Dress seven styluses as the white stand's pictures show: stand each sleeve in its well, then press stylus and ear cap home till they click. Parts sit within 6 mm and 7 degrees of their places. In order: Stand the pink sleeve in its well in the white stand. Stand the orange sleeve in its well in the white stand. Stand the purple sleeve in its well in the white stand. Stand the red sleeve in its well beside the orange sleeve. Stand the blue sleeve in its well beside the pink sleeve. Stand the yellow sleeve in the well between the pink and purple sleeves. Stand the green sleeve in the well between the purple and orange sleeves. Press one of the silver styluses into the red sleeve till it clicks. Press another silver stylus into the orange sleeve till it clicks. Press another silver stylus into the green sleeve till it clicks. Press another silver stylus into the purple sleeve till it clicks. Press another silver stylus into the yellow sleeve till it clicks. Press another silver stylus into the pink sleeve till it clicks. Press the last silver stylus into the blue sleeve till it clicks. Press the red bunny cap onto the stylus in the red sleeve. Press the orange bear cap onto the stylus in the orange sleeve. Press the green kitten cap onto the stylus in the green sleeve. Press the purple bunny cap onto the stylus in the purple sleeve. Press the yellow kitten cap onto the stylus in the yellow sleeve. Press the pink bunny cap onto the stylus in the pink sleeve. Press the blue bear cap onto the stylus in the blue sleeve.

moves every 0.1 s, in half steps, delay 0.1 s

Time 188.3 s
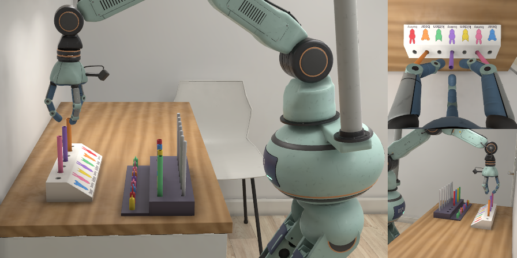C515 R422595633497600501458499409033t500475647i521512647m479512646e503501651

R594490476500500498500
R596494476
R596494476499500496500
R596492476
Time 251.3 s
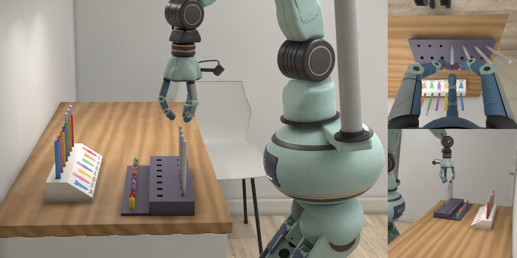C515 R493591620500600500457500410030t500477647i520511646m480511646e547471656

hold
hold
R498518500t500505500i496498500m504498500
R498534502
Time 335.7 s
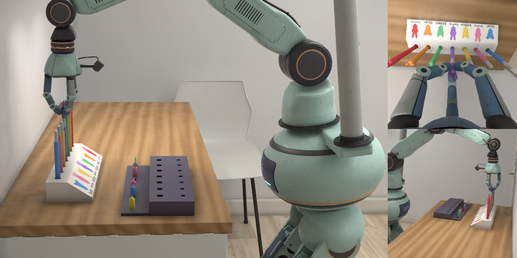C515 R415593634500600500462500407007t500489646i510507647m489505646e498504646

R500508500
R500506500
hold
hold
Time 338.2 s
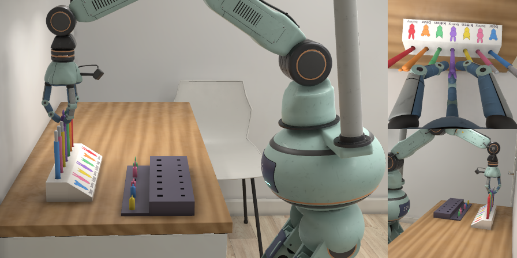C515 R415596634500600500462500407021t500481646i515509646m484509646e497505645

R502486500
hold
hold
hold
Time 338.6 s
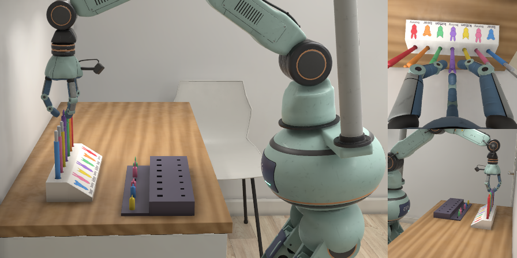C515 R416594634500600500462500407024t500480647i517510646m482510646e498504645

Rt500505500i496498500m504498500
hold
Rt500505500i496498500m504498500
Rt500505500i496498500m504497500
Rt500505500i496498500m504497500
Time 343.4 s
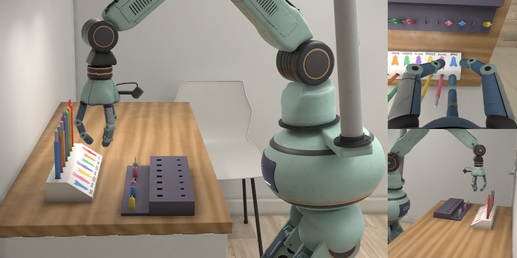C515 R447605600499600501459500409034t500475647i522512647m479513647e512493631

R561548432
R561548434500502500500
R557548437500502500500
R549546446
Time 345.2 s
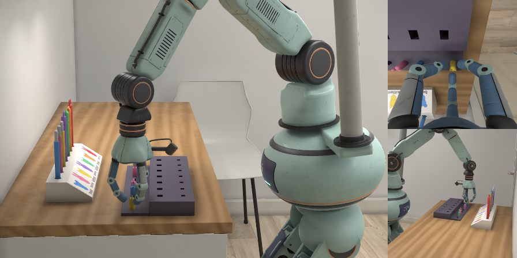C515 R466632581500600500457500410021t500482647i516509647m484509647e509503616

R500506500t500505500i495497500m505497500
R500502500t500505500i495497500m505497500
Rt500505500i495497500m505497500
Rt500501500i497499499m502499499
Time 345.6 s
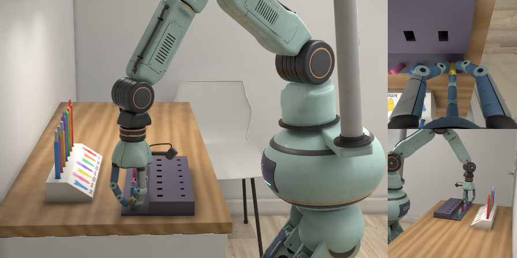C515 R466633581500600500457500410010t500487647i512507648m489507648e509503616

R500492500t500505497i492496495m508495495
R500480500t500509494i487492491m514492491
R500468500t500512493i484491489m517490489
R498456502m517491490
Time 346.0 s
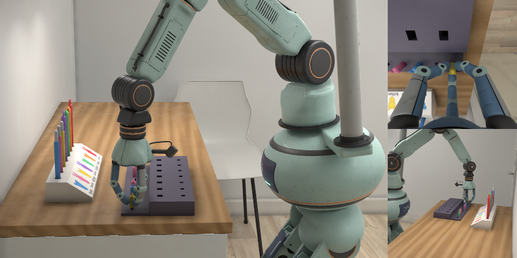C515 R466630581500600500457500410008t500488646i510505647m489506647e510501617

R488438512i485492491
R471426524
R451430541
R435440554
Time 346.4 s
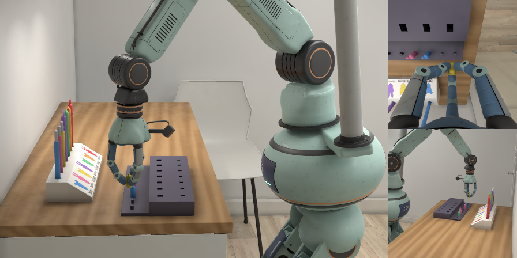C515 R462616584500600500457500410007t500489646i510505646m489505647e513494623

R428444559
R426444561
R428446563
R428446563
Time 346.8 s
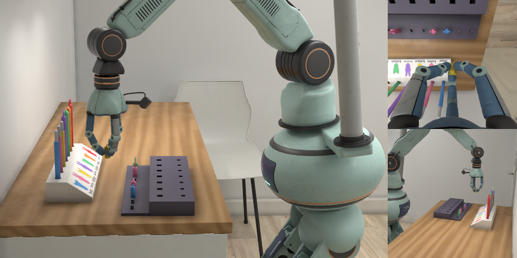C515 R446603597500600499457500410007t500489646i510505646m489505647e511494631

R426446563502498500500
R426446561
R426450561
R428458561
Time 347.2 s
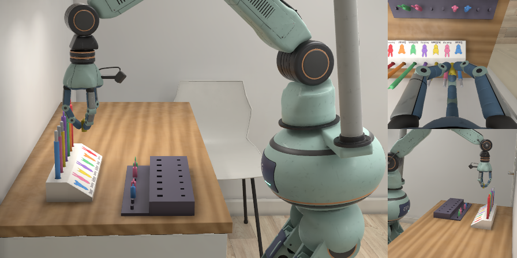C515 R429591611501600500458500409007t500489646i510505646m489505647e505497637

R435470556500500502500i485493492
R446486546
R466504529
R485516510
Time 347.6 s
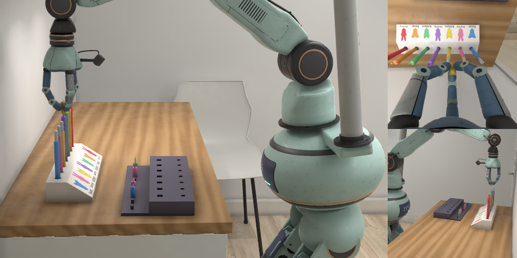C515 R416586622500600500458500409007t500489646i510505647m490506647e498504640

R496512503
hold
hold
hold
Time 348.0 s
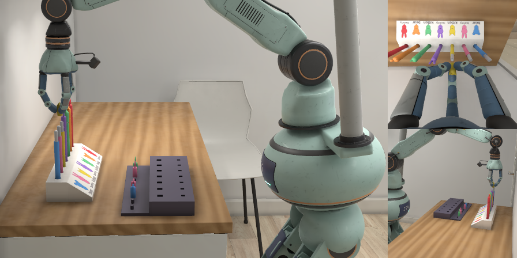C515 R415588623500600500458500409007t500489646i510505647m490506647e498505641

hold
R502502500
R504506499
R504508501
R502508502
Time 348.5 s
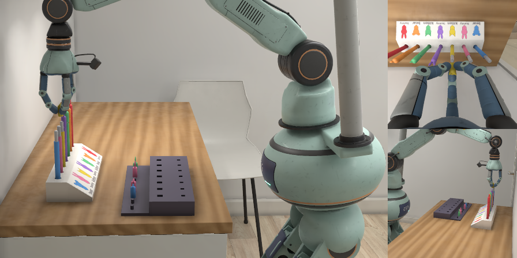C515 R416589623500600500458500409007t500489646i510505647m490506647e498504641

R502508502
R502510502
R500510500t500510495i485493491m517492489
R500510500
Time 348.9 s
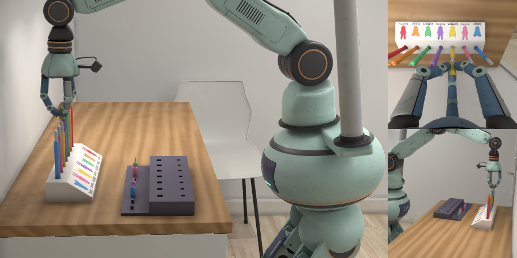C515 R416591623500600500458500409007t500489646i510505647m490506647e498505641

R500510500
R500508500
R500508500
R500510500
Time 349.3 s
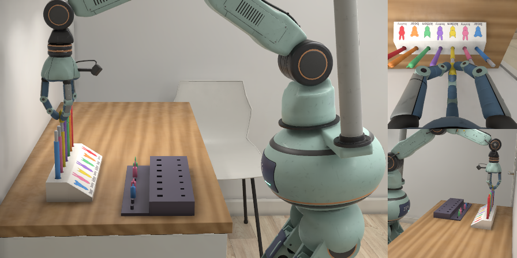C515 R416593623500600500458500409007t500489646i510505647m490506647e498505641

hold
R500502500
hold
hold
R500510500t500514493i481491488m520490487
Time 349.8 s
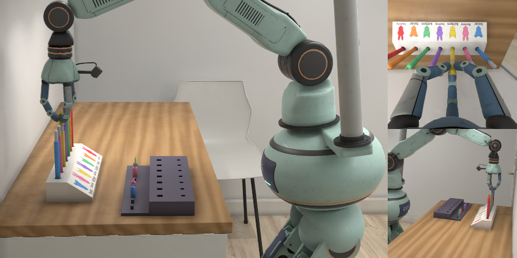C515 R416594623500600500458500409007t500489646i510505647m490506647e498505641

R500520500t500514492i480491487m521489486
R500526500
R500526500m522489485
R500522500
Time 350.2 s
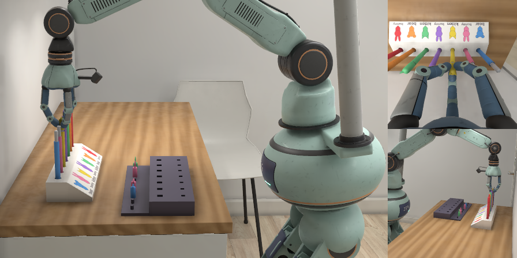C515 R416599623500600500458500409006t500489645i510506646m490506647e496507640

R500520500
R500520500
Rt500514493i480489487m520488487
hold
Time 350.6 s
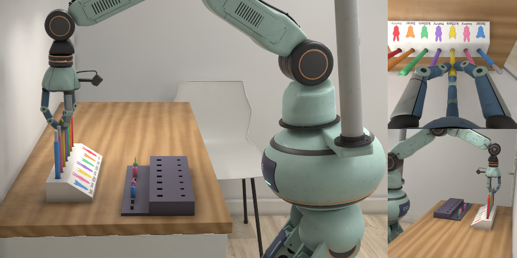C515 R416599623499600500458499409006t500489645i510505646m490506646e496507640

hold
R500508500t500507496i490494494m511494494
R500502500t500501500i500501500m501500500
R500500500t500498500i502502500m499501500
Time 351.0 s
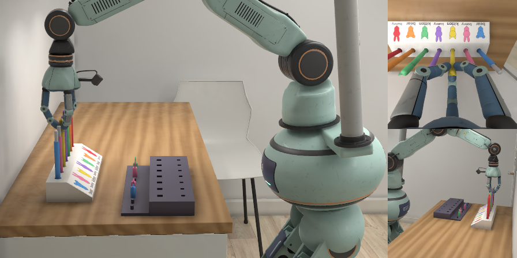C515 R416599623500600500458500409008t500488646i511505646m489506646e497507640

R500500500t500496500i503502500m497502500
R500494500t500494500i505503500m495503500
R500486500t500493500i505503500m494503499
R500476500t500496501m496502500
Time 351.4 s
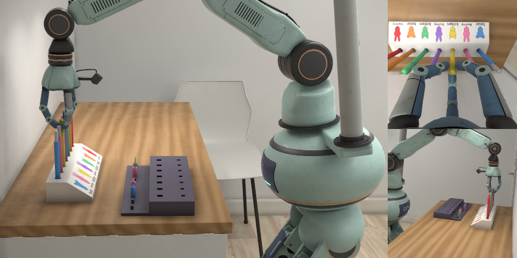C515 R416597623500600500458500409019t500483646i515508646m485509646e497506640

R502472500
R502476500
R502482500
R502492500
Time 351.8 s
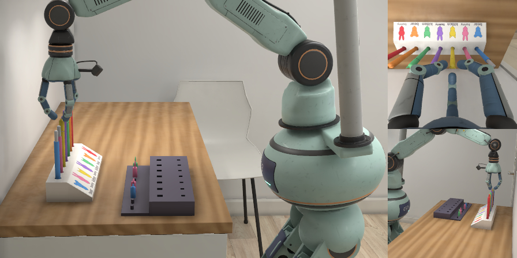C515 R417592623500600500458500409023t500481647i517509646m483510646e498504641

hold
hold
R500500500t500505500i497498501m504498500
hold
Rt500505500i496498500m504498500
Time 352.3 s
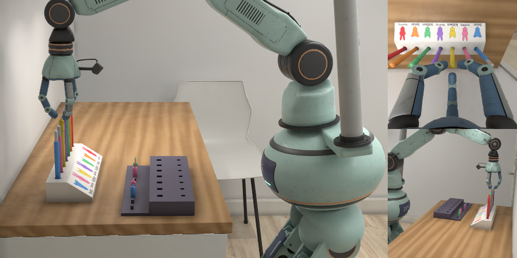C515 R417592623500600500458500409018t500484647i516509647m485509647e498504641

Rt500505500i495498500m504498500
Rt500505500i495497500m504498500
Rt500505500i495498500m504497500
Rt500505500i495497500m504497500
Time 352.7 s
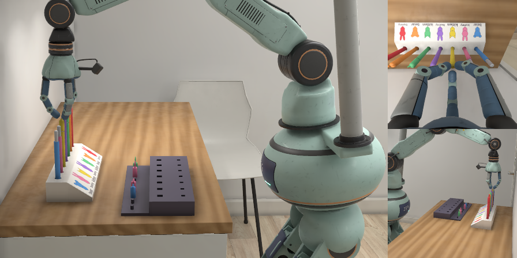C515 R417592623500600500458500409007t500490647i511506647m489506647e498504641

Rt500505500i495497500m504497500
Rt500505500i495497500m505498500
Ri495497500m505497500
R500502500t500504498i495497497m504498498
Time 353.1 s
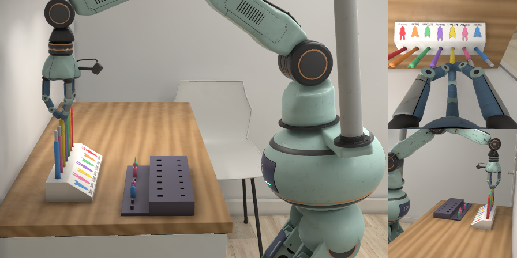C515 R417592623500600500458500409000t500493648i507505648m492505648e498504641

R500508500t500506497i493496496m506496496
R500516500t500505498m505497497
R500520500t500506497i493495496m506496496
R502524500t500509496i490494494m509494495
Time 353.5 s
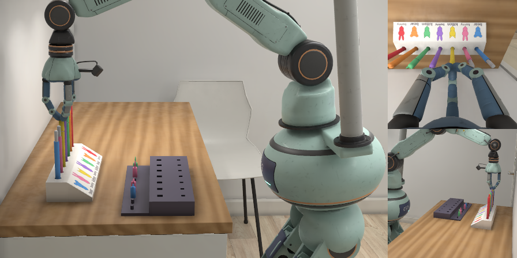C515 R417593623499600500458499409000t500494648i506504648m492505647e498505641

R502528500
R500530500
R500532500
hold
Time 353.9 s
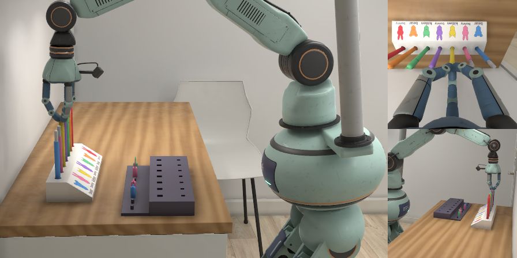C515 R416594623498600500458499409000t500494647i506504647m492505647e498505641

hold
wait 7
R502516500t500508496i491494495
R502504500t500503497i495497496m507496496
R500496500t500492499i505503499m497502499
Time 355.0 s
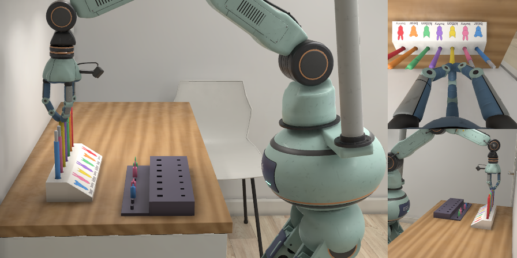C515 R417593623499600500458499409000t500494647i506504647m492505647e498505641

R500490500t500483499i514507499m488507499
R500480502t500482500i515508500m486508500
R504472501
R519466505
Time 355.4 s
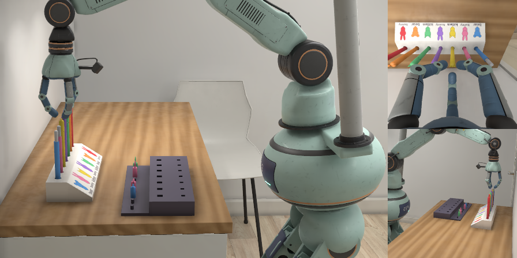C515 R417590623500600500458500409026t500478646i517510646m482510646e499504641

R540468512
R563498519
R580534525
R580560525
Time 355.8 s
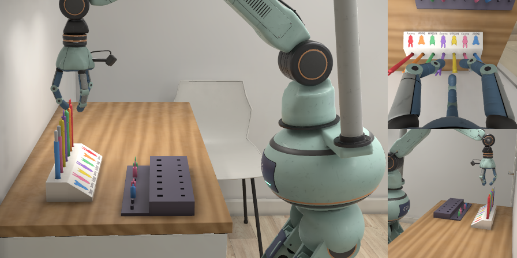C515 R430589627499600500458500409034t500475647i521512647m478512647e508492643

R576570523
R574574522
R574574522500502498500
R572574522
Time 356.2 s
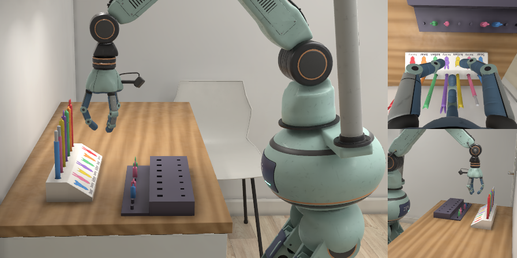C515 R446605632500600500457500410034t500475647i521512647m478512647e513488645

R570570522
R561562519
R546552513
R529538508
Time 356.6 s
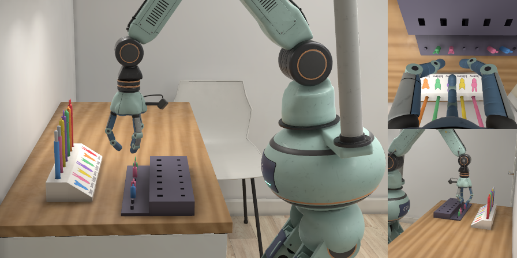C515 R460619636500600500457500410034t500475647i521512647m478512647e513488646

R515524504
R504512501
R500504500
hold
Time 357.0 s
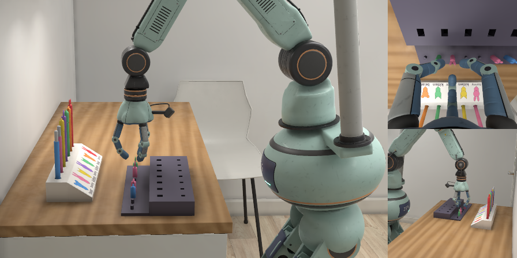C515 R462622637500600500457500410034t500475647i521512647m478512647e512489646

R500500500
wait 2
R500518500t500505500i496497500m504498500
R500538500
R500544500t500505500i496498500m504498500
R500540500t500505500i495498500m504497500
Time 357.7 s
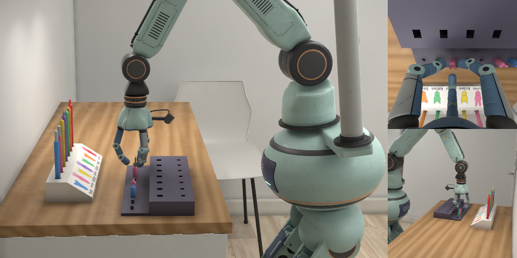C515 R462629637500600500457500410025t500480647i518510647m482511647e508493645

R502530500t500505500i495498500m504497500
R500518500t500505500i495497500m504497500
R500506500t500505500i495497500m505498500
Rt500505500i495497500m505498500
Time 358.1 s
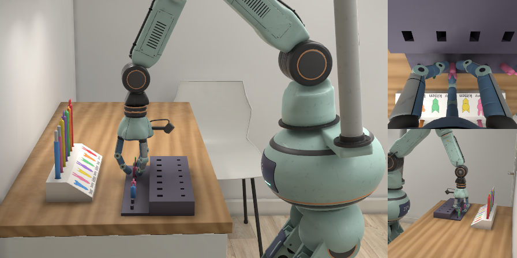C515 R462633637500600500457500410014t500485647i513508647m486508647e505496645

Rt500505500i495497500m505498500
Rt500505500i497498500m503499500
R500490500t500503498i496497497m504497497
R500480500t500507496i490494494m510494494
